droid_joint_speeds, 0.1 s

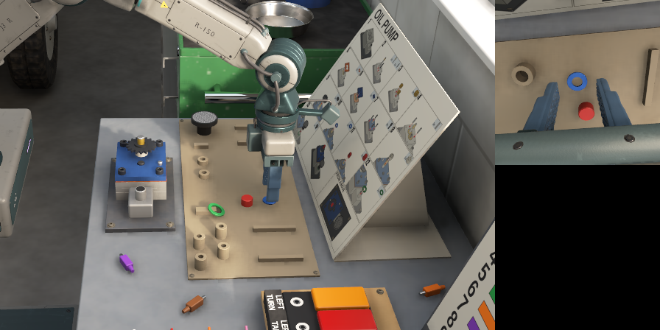R joints 26 41 7 75 -6 65 -18, 628 -223 31, 0 0 -100, 0 -100 0, 40. Torso joints 421. Base. Camera 431 -1311 766, 12 84 -53, 99 -11 5

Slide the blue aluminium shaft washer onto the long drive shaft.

[0.00, 0.01, -0.01, 0.10, 0.00, -0.12, 0.01, 0.71, 0.000, 0.000, 0.000, 0.00]
